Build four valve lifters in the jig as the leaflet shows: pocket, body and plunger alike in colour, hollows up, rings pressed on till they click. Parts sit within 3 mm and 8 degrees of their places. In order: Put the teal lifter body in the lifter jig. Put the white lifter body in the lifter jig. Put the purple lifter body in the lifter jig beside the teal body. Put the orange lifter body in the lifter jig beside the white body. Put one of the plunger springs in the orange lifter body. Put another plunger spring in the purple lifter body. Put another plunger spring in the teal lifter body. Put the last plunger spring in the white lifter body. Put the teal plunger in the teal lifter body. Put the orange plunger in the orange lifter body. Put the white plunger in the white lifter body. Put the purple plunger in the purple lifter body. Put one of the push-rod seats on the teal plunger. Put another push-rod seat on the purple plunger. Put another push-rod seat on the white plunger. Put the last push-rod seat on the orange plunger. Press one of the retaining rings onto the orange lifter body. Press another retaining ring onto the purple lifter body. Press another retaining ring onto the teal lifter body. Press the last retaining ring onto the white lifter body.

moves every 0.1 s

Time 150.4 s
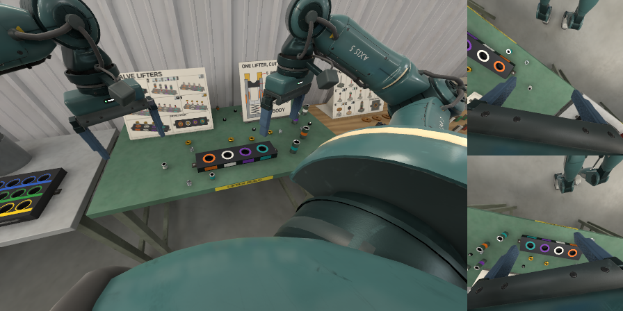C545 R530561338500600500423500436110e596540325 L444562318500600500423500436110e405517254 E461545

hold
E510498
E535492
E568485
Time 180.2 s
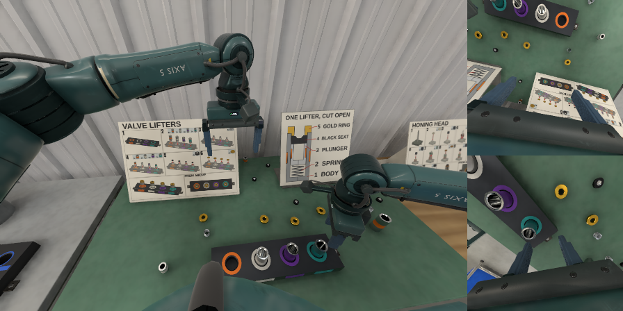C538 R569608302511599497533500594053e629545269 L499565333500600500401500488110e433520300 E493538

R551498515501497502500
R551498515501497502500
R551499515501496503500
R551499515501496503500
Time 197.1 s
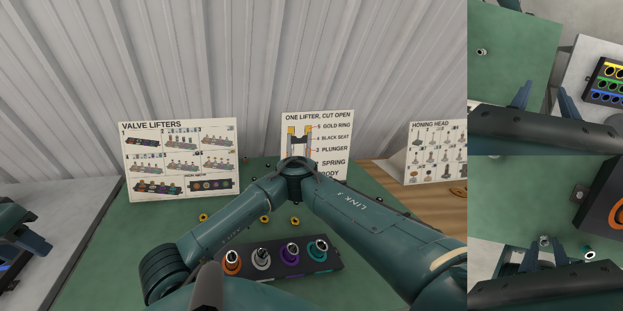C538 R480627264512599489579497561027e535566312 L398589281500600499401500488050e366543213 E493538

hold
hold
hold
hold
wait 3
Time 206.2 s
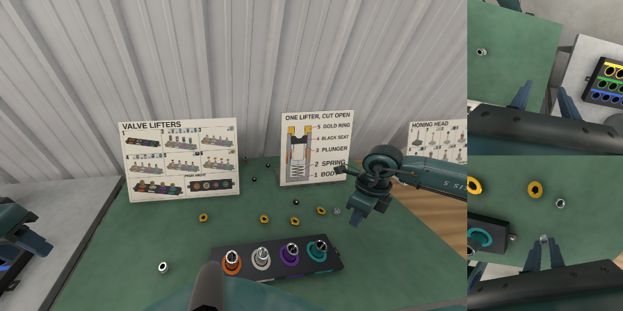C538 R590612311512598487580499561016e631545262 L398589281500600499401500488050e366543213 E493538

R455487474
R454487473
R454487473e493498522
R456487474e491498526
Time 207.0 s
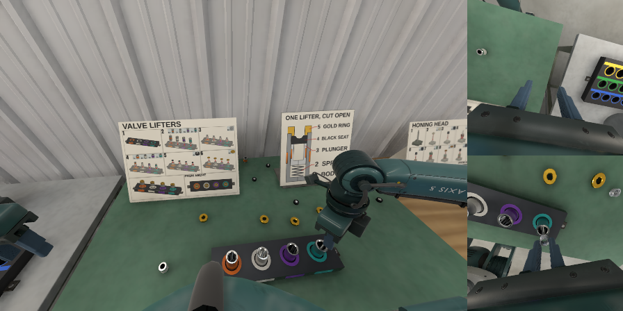C538 R561603294512598487580498561016e625544277 L398589281500600499401500488050e366543213 E493538

L500500500
hold
R500501501
R499504502
R498508502
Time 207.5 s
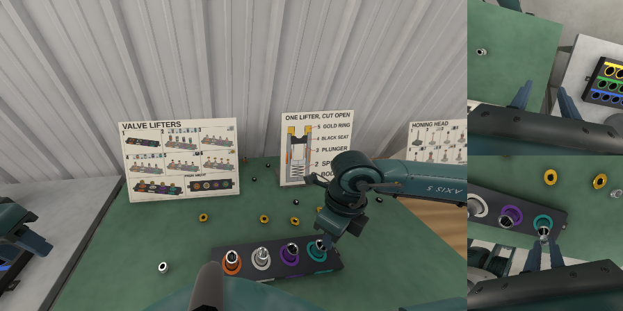C538 R560604295512598487580499561016e625544278 L398589281500600499401500488050e366543213 E493538

R498509502
R499509501
R500509501
R500509500
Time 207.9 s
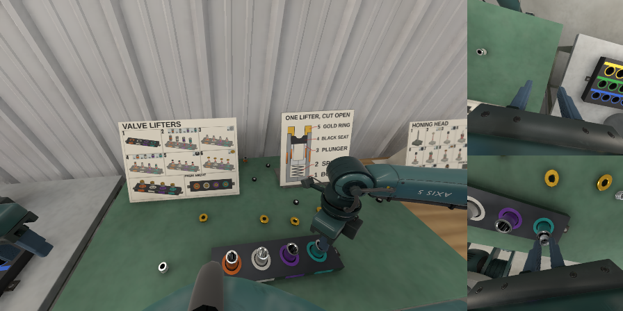C538 R560608295512598487580498561016e624545279 L398589281500600499401500488050e366543213 E493538

R500508500
R500507500
hold
hold
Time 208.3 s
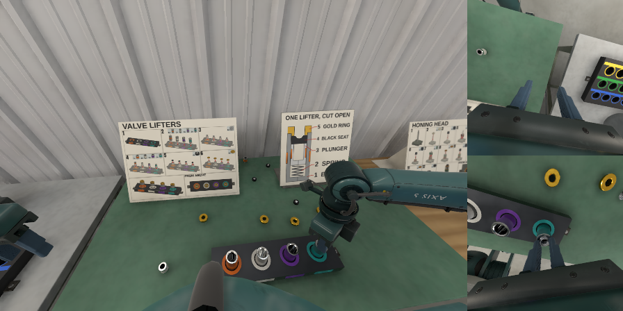C538 R560611295512598487580498561016e624546279 L398589281500600499401500488050e366543213 E493538

hold
R500500500500500500515
R500500500500500500512
hold
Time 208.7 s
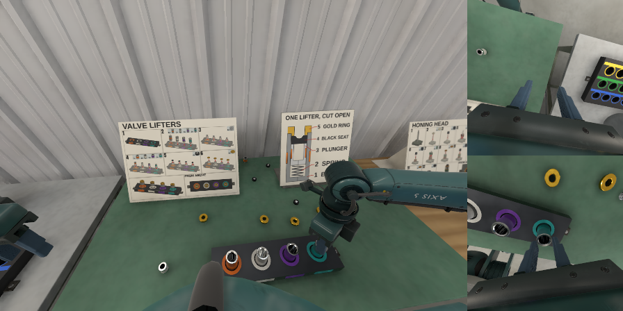C538 R560611295512598487580498561028e624546279 L398589281500600499401500488050e366543213 E493538

hold
R502497502
R506490506
R513490515501498501500
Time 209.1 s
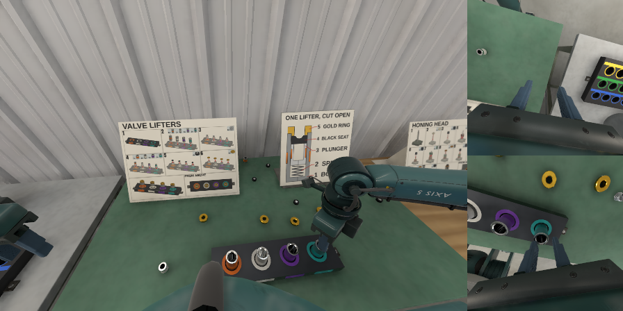C538 R562608297512598487579499561028e625545278 L398589281500600499401500488050e366543213 E493538

R522498524503497502500
R529506531503496503512
R532511534504495503500
R533512535504495503500
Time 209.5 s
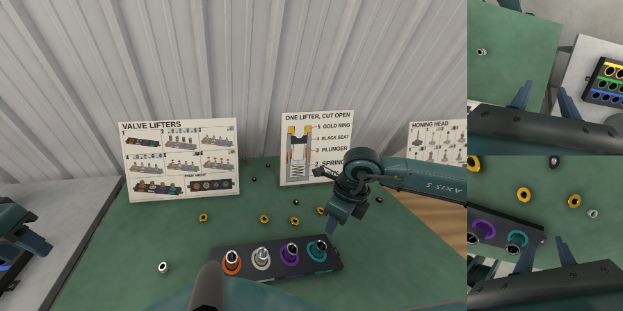C538 R574611310508599492575499566040e628545270 L398589281500600499401500488050e366543213 E493538

R534513535504495503500
R534512535505495504500
R534511535505495504500
R531509532504495503500
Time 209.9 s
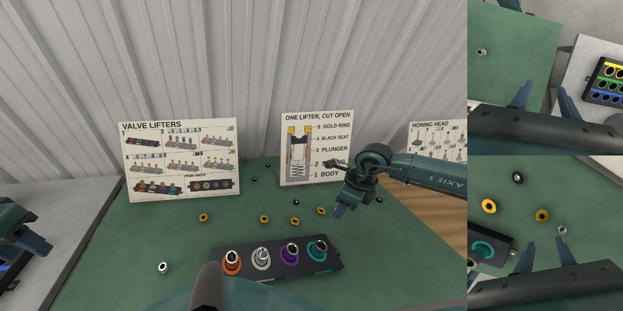C538 R588616325503600497570500571040e630545266 L398589281500600499401500488050e366543213 E493538

R525507526503496502500
R516504518
R507501508501499501500
hold
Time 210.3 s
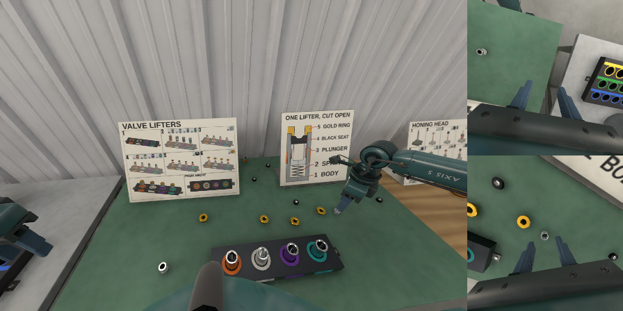C538 R594617331500600499568500573040e630546267 L398589281500600499401500488050e366543213 E493538

hold
hold
hold
R500508500
R500516500500500500494
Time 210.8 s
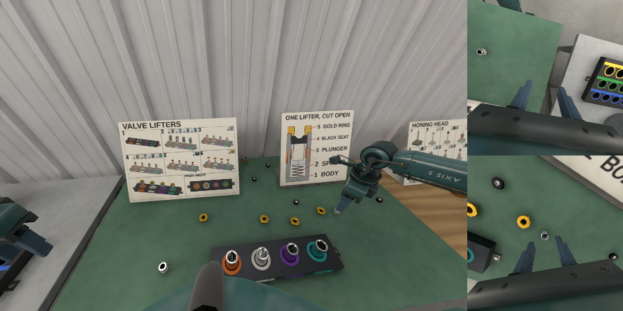C538 R594618331500600500568500573040e630546267 L398589281500600499401500488050e366543213 E493538

R499519500
R499517500501500500486
R500512500
R501507500
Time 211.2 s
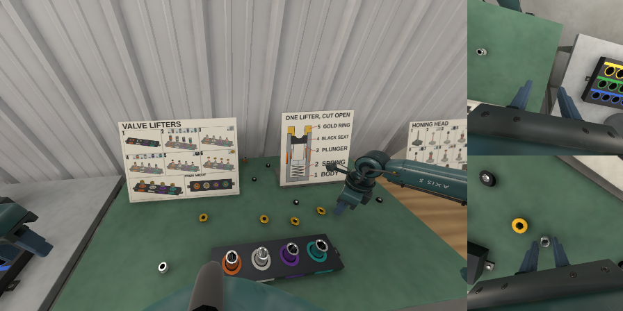C538 R594625331501600500568499573026e629547268 L398589281500600499401500488050e366543213 E493538

R500504500
hold
hold
R500500500500500500474
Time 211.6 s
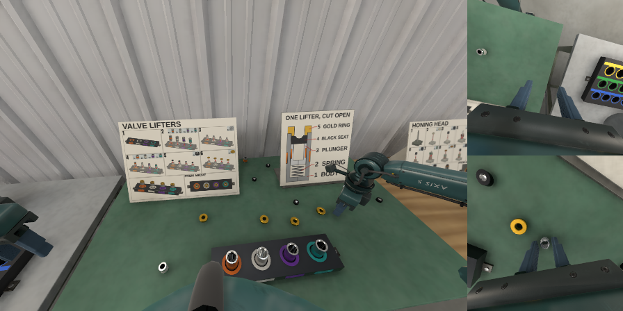C538 R594626331501600500568499573026e629548269 L398589281500600499401500488050e366543213 E493538

hold
hold
hold
hold
hold
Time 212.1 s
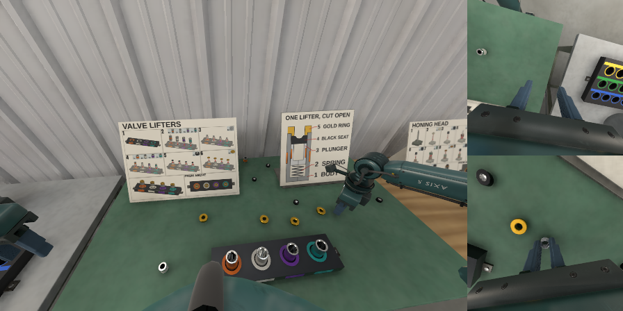C538 R594626331501600500568499573017e629547269 L398589281500600499401500488050e366543213 E493538

R496491498
R490483494
R479482488
R467486482e500495503
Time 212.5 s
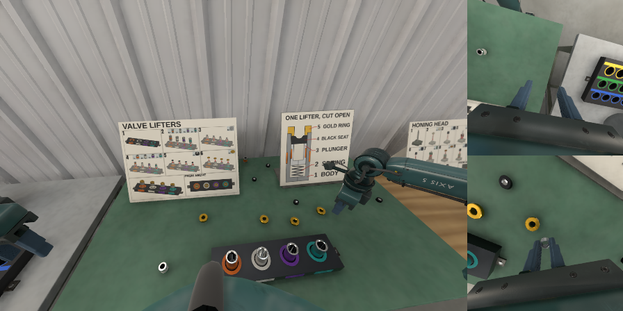C538 R588620327501600501568499573017e629547268 L398589281500600499401500488050e366543213 E493538

R459488478
R456489475
R455490474
R455489475
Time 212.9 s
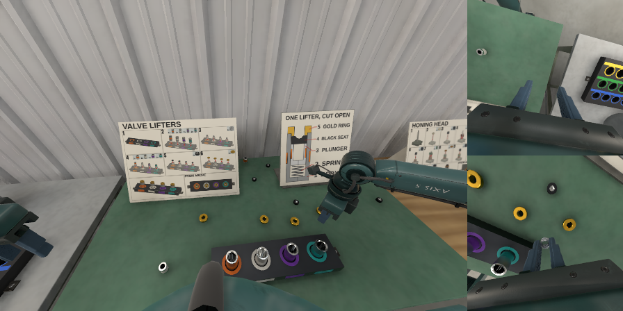C538 R569616317501600501568498573017e628546271 L398589281500600499401500488050e366543213 E493538

R455487476
R456485476
R457484476e482497531
R457484476
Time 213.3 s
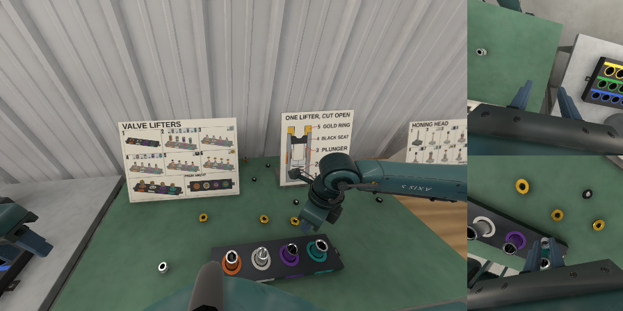C538 R550609307501600502568498573017e622546282 L398589281500600499401500488050e366543213 E493538

R457486475
R456488473
R457491472
R459494472
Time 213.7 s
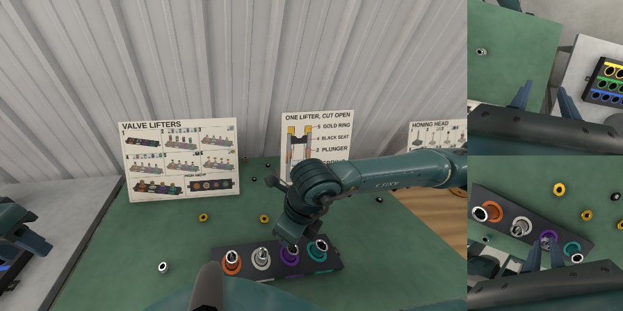C538 R532605296502600502568497573017e608546299 L398589281500600499401500488050e366543213 E493538

R465497476
R473499481499500500500e464501523
R485500489e480498513 Le500500500
R495500496
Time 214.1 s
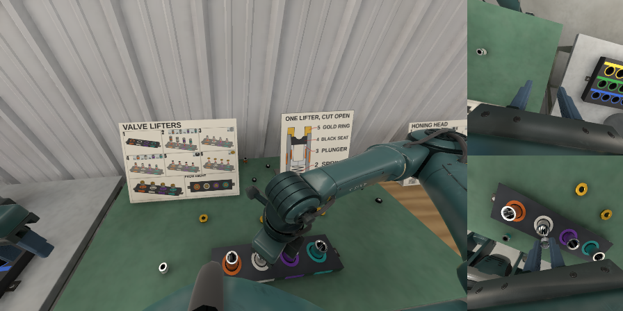C538 R522605289502600502568497573017e593547309 L398590281500600499401500488050e366543213 E493538

hold
hold
R497502503
R494504506
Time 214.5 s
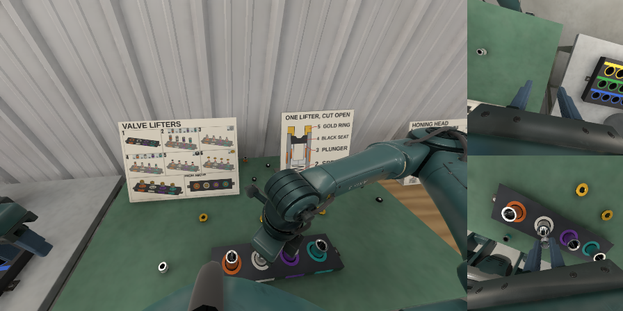C538 R522604290502600502568498573017e593546310 L398589281500600499401500488050e366543213 E493538

R493505507
R494507506
R496508504
R498507502
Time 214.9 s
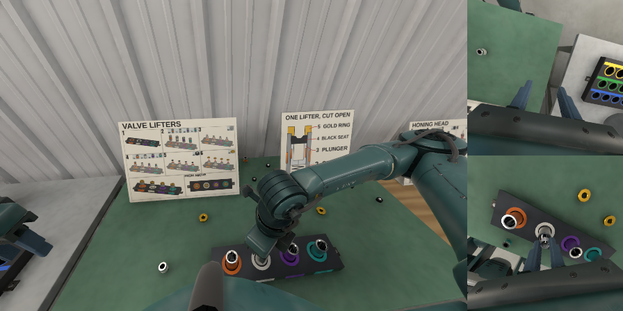C538 R519607292502600502568497573017e591548311 L398589281500600499401500488050e366543213 E493538

R499507501
R500507500
R500507500
R500507500
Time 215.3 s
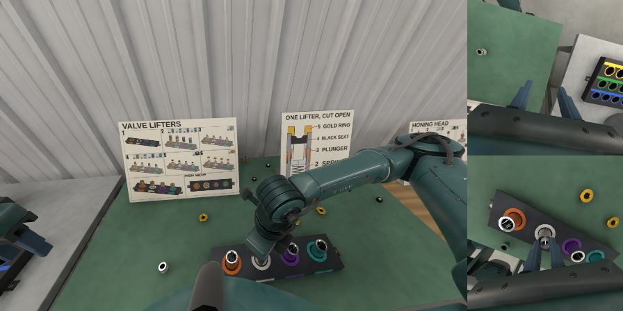C538 R519610292502600502568497573017e591550310 L398589281500600499401500488050e366543213 E493538

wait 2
R500500500
hold
R501500500500500500514
R501500500500500500511
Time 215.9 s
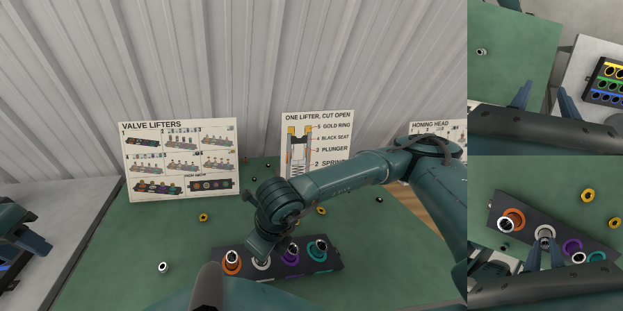C538 R519611292502600502568497573017e591550310 L398589281500600499401500488050e366543213 E493538

R500500500
hold
R499499499
R497494495500503499500
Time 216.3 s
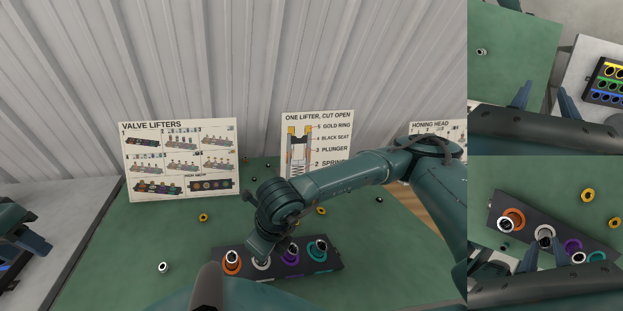C538 R519611292502600502568498573028e591550310 L398589281500600499401500488050e366543213 E493538

R493489489499506499500
R487492480497510498500
R482498474496514497514
R481504472495517496500
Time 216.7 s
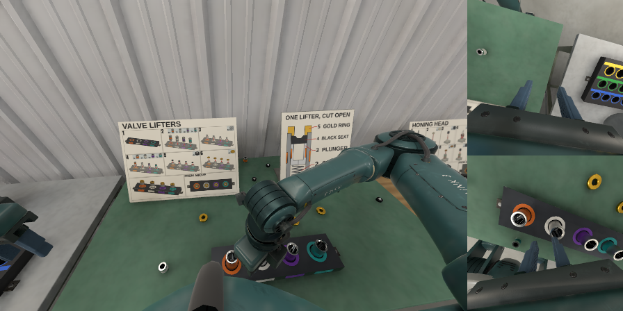C538 R514608284505600499578497563030e581551314 L398589281500600499401500488050e366543213 E493538

R481507472495517497500
R482511473495517497500
R482513475495517497500
R483512476495516498500
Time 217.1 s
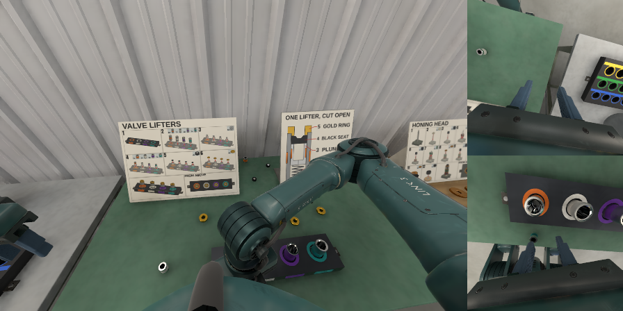C538 R506613273508599491591497542042e567557317 L398589281500600499401500488050e366543213 E493538

R484508479496513499500
R490503487497508500500
R496501495499503500500
R500500499
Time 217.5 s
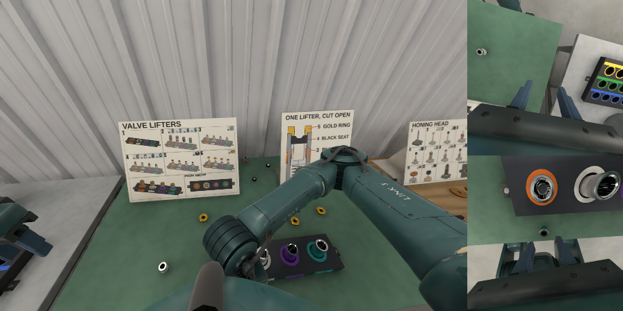C538 R502615267507599486595497530042e561562316 L398589281500600499401500488050e366543213 E493538

hold
R500501500
R500508501
R500516500500500500494
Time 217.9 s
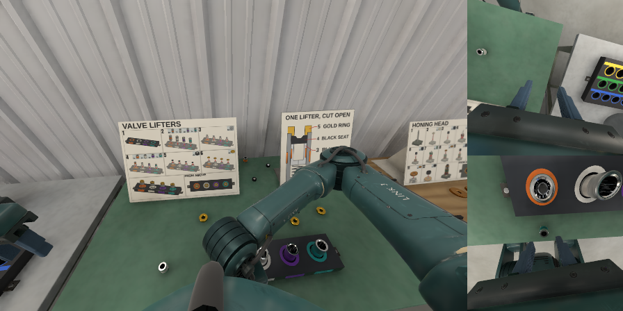C538 R502616267507599486595497530042e561562316 L398589281500600499401500488050e366543213 E493538

R501519500
R500517500500500500493
R500512500
R500508500
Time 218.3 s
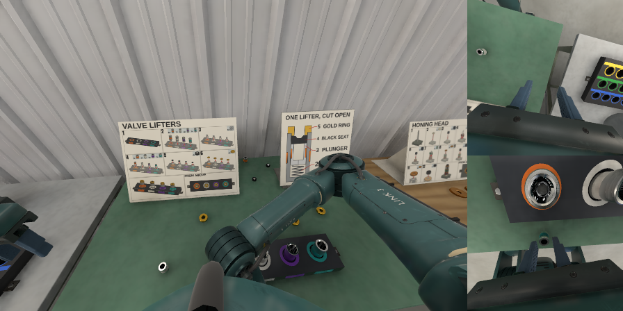C538 R502623267507599486595497530029e562566315 L398589281500600499401500488050e366543213 E493538

hold
R500502500
hold
R500500500500500500471
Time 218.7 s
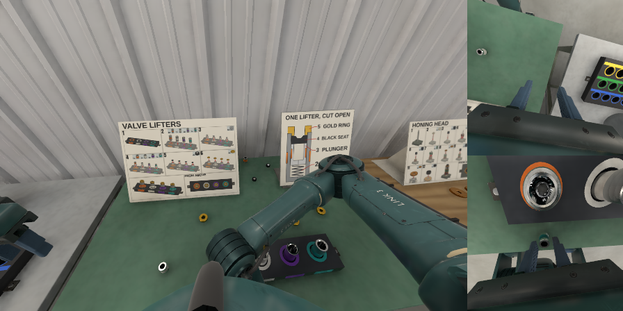C538 R502624267507599486595497530029e562567315 L398589281500600499401500488050e366543213 E493538

hold
hold
hold
hold
hold
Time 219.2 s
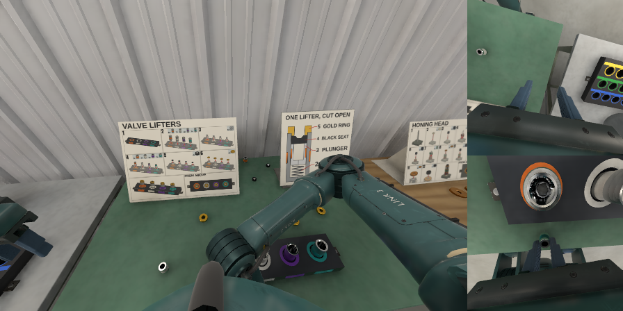C538 R502624267507599486595497530019e562567315 L398589281500600499401500488050e366543213 E493538

R505491502
R512482504
R525481510e531481501
R537485515499500500500e548480495
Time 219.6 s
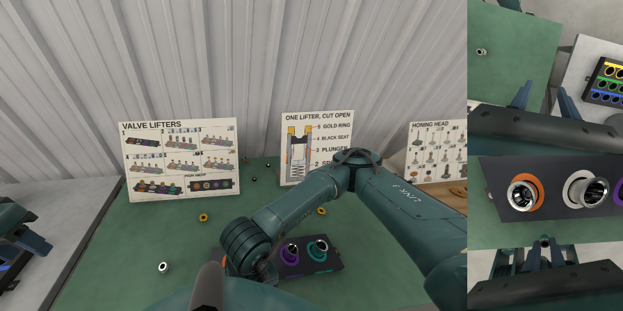C538 R510618270507599486595498530019e569562315 L398589281500600499401500488050e366543213 E493538

R545487519e561478488
R547487521499500499500e565479481
R548487522498500499500
R548486522498499499500
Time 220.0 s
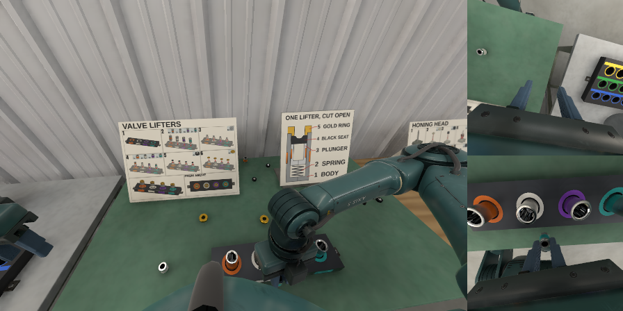C538 R527613278507598483596498530019e596554307 L398589281500600499401500488050e366543213 E493538

R548485521
R548485520499500499500
R548484521500500499500
R546483521502500499500
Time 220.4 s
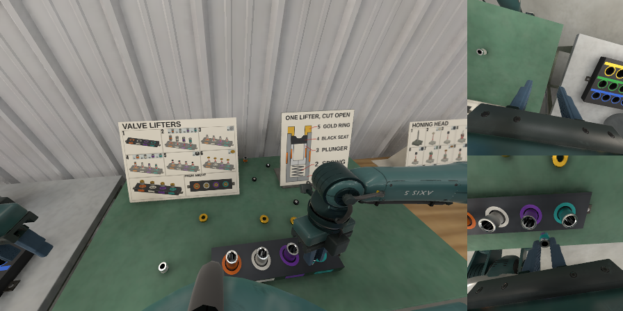C538 R548606287507598482595499530019e618546288 L398589281500600499401500488050e366543213 E493538

R539486519502500500500
R529489517502500500500
R516494510
R506498504
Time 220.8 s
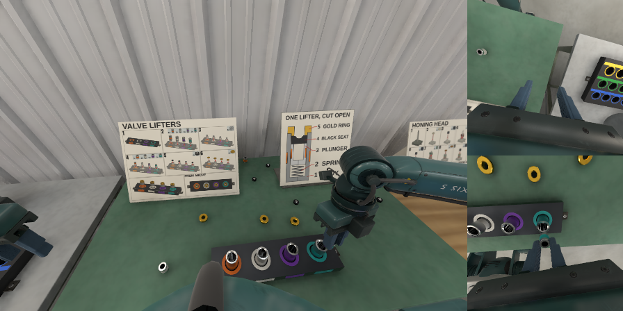C538 R560601293506598483595499530019e627544274 L398589281500600499401500488050e366543213 E493538

hold
hold
R498504503
R497508506
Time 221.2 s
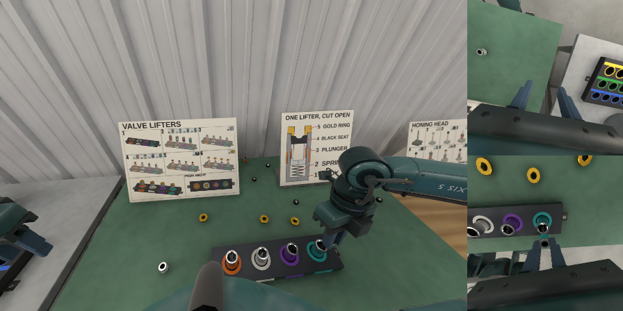C538 R560602294507598484595499530019e626544275 L398589281500600499401500488050e366543213 E493538

R497509506
R498509504
R499509502
R500508501
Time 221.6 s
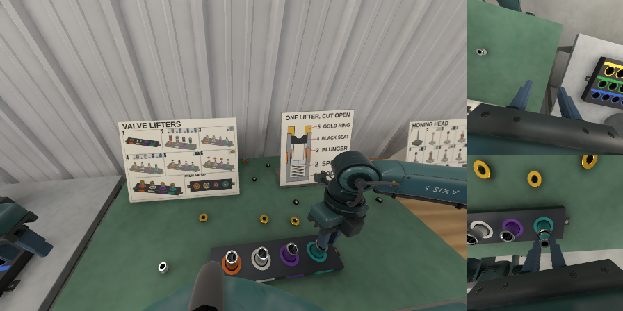C538 R560606295507598484595499530019e625545277 L398589281500600499401500488050e366543213 E493538

R500508500
R500509500
R500509500
R500508500
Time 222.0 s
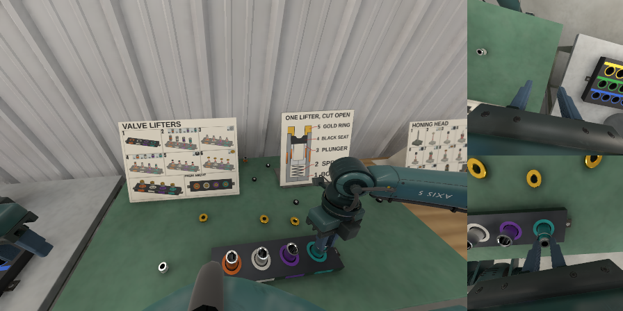C538 R560610295507598484595499530019e625546277 L398589281500600499401500488050e366543213 E493538

hold
hold
hold
R500500500500500500514
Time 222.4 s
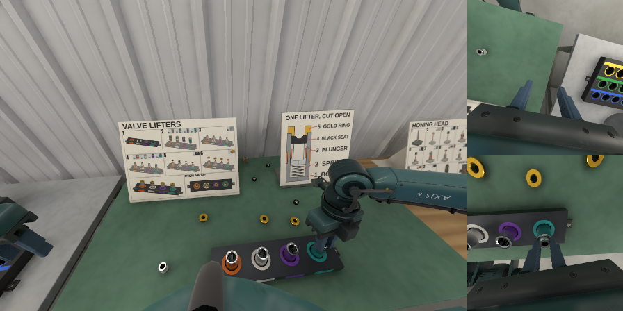C538 R560611295507598484595498530019e625547277 L398589281500600499401500488050e366543213 E493538

R500500500500500500511
hold
hold
R499498504501500500500e498497503
